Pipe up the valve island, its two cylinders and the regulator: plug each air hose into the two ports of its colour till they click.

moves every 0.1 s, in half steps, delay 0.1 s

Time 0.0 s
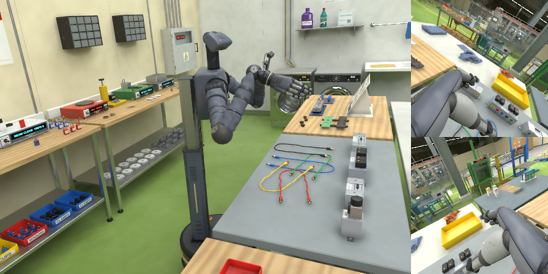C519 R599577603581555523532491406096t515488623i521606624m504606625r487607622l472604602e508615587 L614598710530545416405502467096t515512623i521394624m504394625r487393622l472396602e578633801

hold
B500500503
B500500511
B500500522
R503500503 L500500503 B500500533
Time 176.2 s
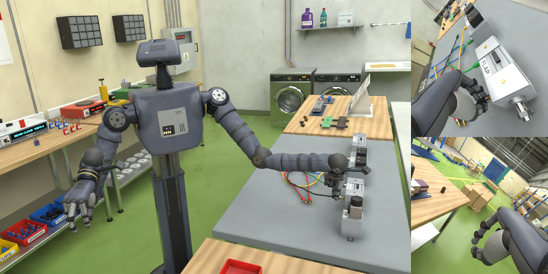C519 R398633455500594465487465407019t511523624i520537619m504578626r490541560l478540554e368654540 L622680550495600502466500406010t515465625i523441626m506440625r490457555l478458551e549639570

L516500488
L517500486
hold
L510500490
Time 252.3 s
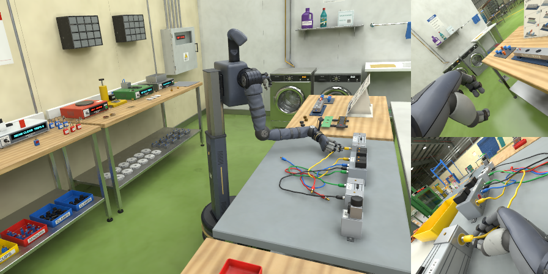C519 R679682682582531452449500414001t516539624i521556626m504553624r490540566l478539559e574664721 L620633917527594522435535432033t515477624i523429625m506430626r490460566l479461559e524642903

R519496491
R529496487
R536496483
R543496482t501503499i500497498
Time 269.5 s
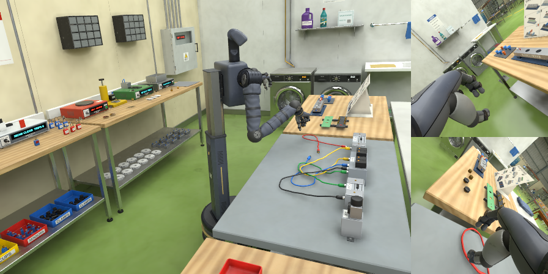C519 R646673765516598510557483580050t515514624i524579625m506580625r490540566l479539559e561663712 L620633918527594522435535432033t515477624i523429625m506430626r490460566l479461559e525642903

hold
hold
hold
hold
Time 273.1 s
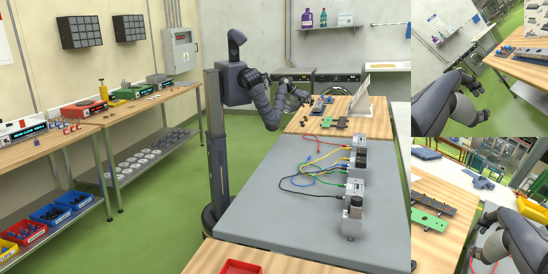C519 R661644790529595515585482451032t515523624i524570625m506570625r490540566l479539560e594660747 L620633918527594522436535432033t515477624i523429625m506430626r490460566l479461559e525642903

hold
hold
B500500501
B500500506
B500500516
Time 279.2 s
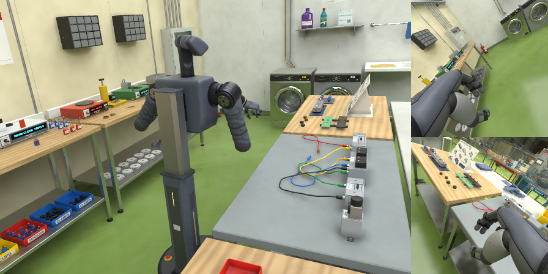C519 R566644742513595529598482513032t515523624i524570625m506570625r490540566l479539560e539660668 L454633817508594534491535407033t515477624i523429625m506430626r490460566l479461559e388642748

R500500497 L501498499 B500500426
L501498499 B500500423
B500500421
B500500421
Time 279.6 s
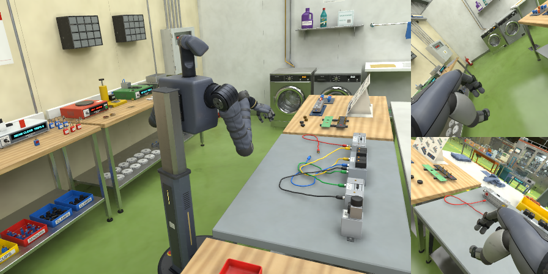C519 R582644718519595525598483491032t515523624i524570625m506570625r490540566l479539560e539660651 L490633816515594532471535411033t515477624i523429625m506430626r490460566l479461559e410642762

B500500422
B500500425
B500500429
B500500435
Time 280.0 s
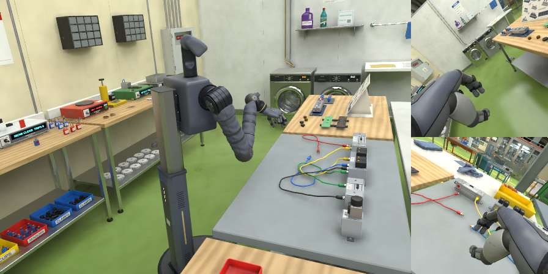C519 R593644689525595520593483469032t515523624i524570625m506570625r490540566l479539560e535660634 L526633806522594528451535420033t515477624i523429625m506430626r490460566l479461559e436642772

B500500443
B500500451
B500500460
L497500503 B500500470
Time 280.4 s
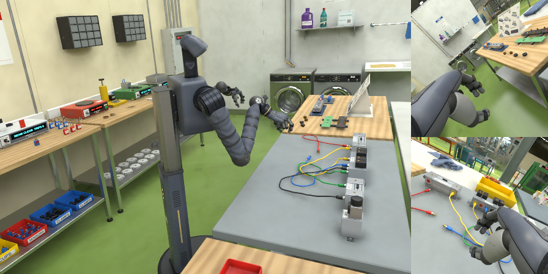C519 R596644666528595516586483453032t515523624i524570625m506570625r490540566l479539560e530660622 L551633792526594523438535430033t515477624i523429625m506430626r490460566l479461559e456642776

R500500503 B500500482
B500500492
L496500501
hold
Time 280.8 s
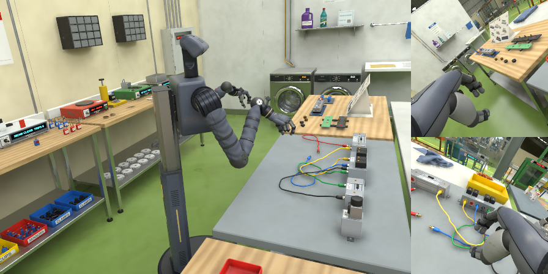C519 R596644657529595514583483447032t515523624i524570625m506570625r490540566l479539560e527660618 L559633787528594522433535434033t515477624i523429625m506430626r490460566l479461559e464642776

hold
R500500500
hold
hold
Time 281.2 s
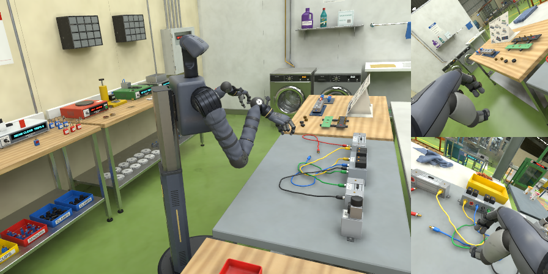C519 R596644658529595514583482447032t515523624i524570625m506570625r490540566l479539560e527660618 L559633787528594522433535434033t515477624i523429625m506430626r490460566l479461559e463642776

R514512509
R532526517501500499500
R549542526
R561554533503500497500
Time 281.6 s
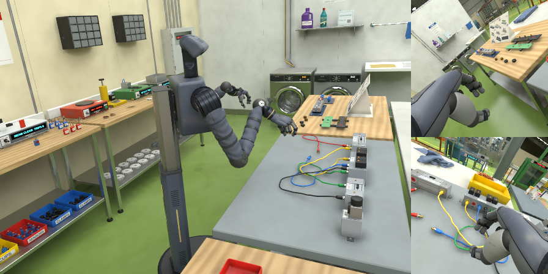C519 R601648660529595514583482447032t515523624i524570625m506570625r490540566l479539560e527660619 L558633787528594522433535434033t515477624i523429625m506430626r490460566l479461559e463642776

R567560536502498496500e514494500
R564562536502498496500e535486481
R561564533503500494500e552478468
R561568530503500494500e556472467
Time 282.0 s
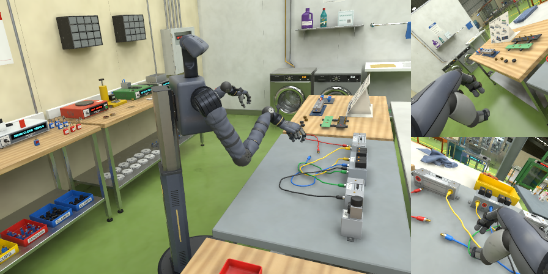C519 R615660668531594515583481448032t515523624i524570625m506570625r490540566l479539560e531658619 L558633787528594522433535434033t515477624i523429625m506430626r490460566l479461559e463642776

R558574527e553472475
R550574524503500497500e534480493
R533564518503500497500e511492503
R518548511503498497500
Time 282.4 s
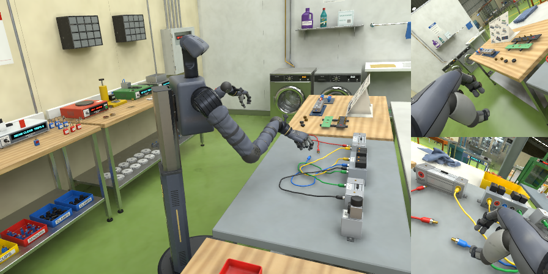C519 R626676674534593517582480447032t515523624i524570625m506570625r490540566l479539560e542652615 L559633787528594522433535434033t515477624i523429625m506430626r490460566l479461559e463642776

R507526504
R500510500
hold
hold
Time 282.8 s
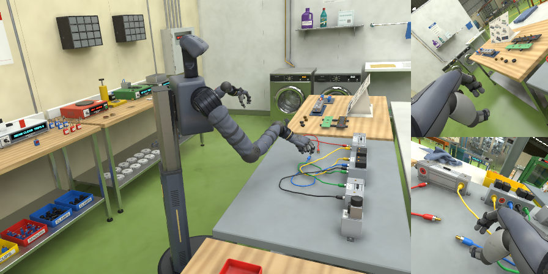C519 R628681675534592518583479448032t515523624i524570625m506570625r490540566l479539560e542652615 L559633787528594522433535434033t515477624i523429625m506430626r490460566l479461559e463642776

hold
hold
hold
R499498499
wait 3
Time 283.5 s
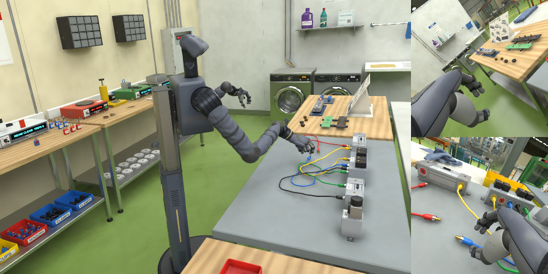C519 R628681675534592518583479448032t515523624i524570625m506570625r490540566l479539560e542652615 L559633787528594522433535434033t515477624i523429625m506430626r490460566l479461559e463642776

R510508505495502510500t500503500i500499500m500499500
R519516509489502521500t501512498i499495499m500495498r500500498l500500498
R522518512486502526500t501504500i500498500m500498500r500500499l500500499
R518520511485504528500t501512497i499494499m500494498r500500498l500500498
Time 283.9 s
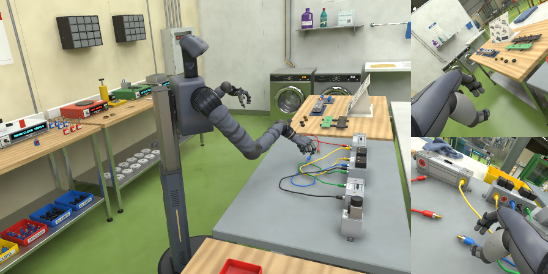C519 R630683676525596513584485448023t515530623i523567625m506567624r490540565l479539559e544650619 L558633787528594522433535434033t515477624i523429625m506430626r490460566l479461559e463642776

R514520509485504528500t500495501i501501501m500501501r500500501l500500501e539452545
R510520507485502528500e542446540
R508518503488502522500e533456532
R504518502494502514500i500501500e519472523
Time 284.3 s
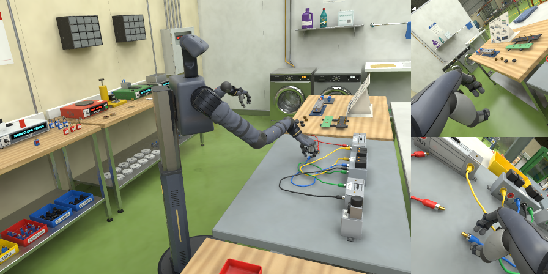C519 R632688677505600502585497447025t515528624i524567626m506567625r490540566l478539559e552640629 L558633787528594522433535434033t515477624i523429625m506430626r490460566l479461559e463642776

R503516500497500506500e511484509
R500510500e506492500
R499506499e503498497
hold
